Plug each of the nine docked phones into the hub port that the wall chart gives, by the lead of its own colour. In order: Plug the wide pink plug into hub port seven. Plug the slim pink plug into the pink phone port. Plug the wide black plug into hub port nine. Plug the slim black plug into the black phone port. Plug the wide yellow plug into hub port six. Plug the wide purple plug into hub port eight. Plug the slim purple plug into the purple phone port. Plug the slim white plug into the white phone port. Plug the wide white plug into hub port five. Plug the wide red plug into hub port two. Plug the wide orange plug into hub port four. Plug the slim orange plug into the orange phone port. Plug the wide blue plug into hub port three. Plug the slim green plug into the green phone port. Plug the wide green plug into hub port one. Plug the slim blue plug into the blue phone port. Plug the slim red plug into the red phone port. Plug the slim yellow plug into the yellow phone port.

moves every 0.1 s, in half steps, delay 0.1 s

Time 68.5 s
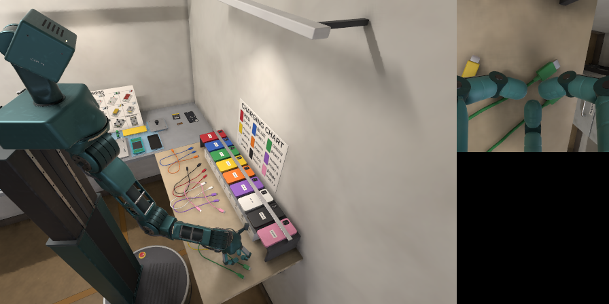C542 R523741355541589482505478403015t500484636i513508636m486508637e437691368

R474492572500466500500
R471494577500464500500
R472502571499466502500
R477510560499470502500
R484514543502478501500
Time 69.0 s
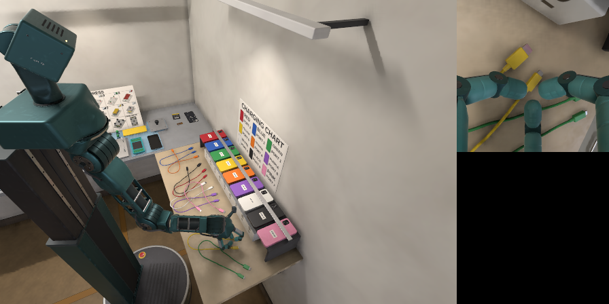C542 R516740374545589495535477409015t500484636i513508636m486508637e432694373

R490512526502484501500
R495506511
hold
hold
hold
R509514500500502500500
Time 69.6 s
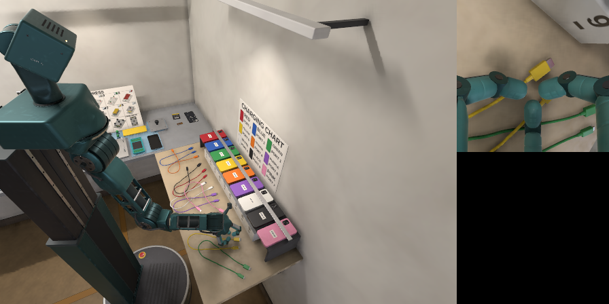C542 R514742380545589500543478413015t500484636i513508636m486508637e431694374

R518528499
R518528499499502497500
R512524499
R504518500500502500500
R504512500
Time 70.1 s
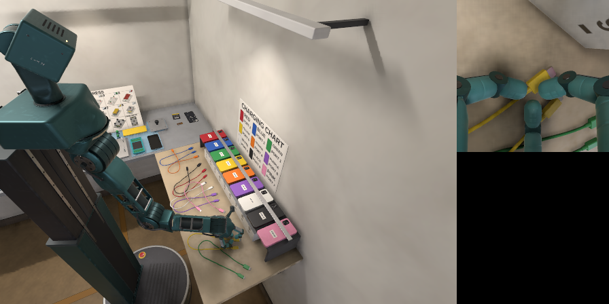C542 R517748379545589499542477412015t500484636i513508636m486508637e433693374

hold
R500502500
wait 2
R500500500
hold
R500502500
hold
R500500500
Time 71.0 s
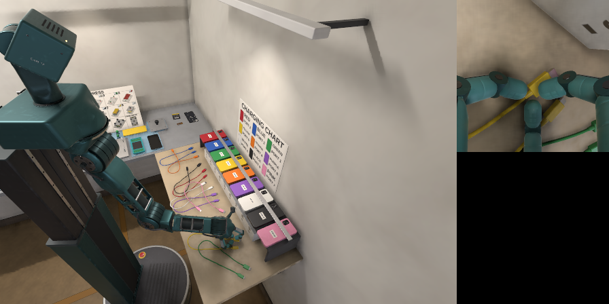C542 R518749379545589498541478412015t500484636i513508636m486508636e434693374

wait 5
Rt500501500i499499500m501499500
R499502497t500505500i496498500m504498500
hold
R500502500t500502499i497498498m503499498
Rt500506496i491495494m509495494
Rt500507495i490494492m510494492
